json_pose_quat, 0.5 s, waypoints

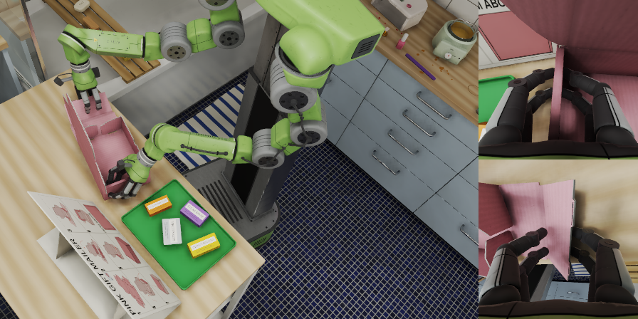R 460 -303 874, 2 24 -97, 0 -97 -24, 33, tips 18 -24 146, 18 25 147, -18 25 146, -18 -25 146. L 516 41 868, 71 4 -70, 4 -100 -1, 5, tips 19 11 144, 18 -10 145, -18 -11 145, -18 11 143. Base. Camera 674 696 2157, -38 -38 -84, -85 50 15
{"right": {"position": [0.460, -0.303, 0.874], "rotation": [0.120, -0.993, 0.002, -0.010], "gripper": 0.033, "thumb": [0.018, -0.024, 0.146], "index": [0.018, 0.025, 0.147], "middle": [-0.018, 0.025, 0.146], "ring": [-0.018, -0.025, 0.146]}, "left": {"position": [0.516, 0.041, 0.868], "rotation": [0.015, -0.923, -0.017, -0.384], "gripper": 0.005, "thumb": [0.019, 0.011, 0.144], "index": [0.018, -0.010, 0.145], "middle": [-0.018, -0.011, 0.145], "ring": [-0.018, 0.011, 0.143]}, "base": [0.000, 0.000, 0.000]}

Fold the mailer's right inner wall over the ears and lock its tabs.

{"right": {"position": [0.461, -0.256, 0.860], "rotation": [0.124, -0.992, 0.004, 0.001], "gripper": 0.034, "thumb": [0.019, -0.024, 0.146], "index": [0.018, 0.026, 0.146], "middle": [-0.018, 0.024, 0.146], "ring": [-0.018, -0.025, 0.147]}, "left": {"position": [0.516, 0.041, 0.863], "rotation": [0.014, -0.922, -0.019, -0.386], "gripper": 0.000, "thumb": [0.019, 0.003, 0.142], "index": [0.018, 0.001, 0.141], "middle": [-0.018, 0.000, 0.141], "ring": [-0.018, 0.011, 0.142]}}
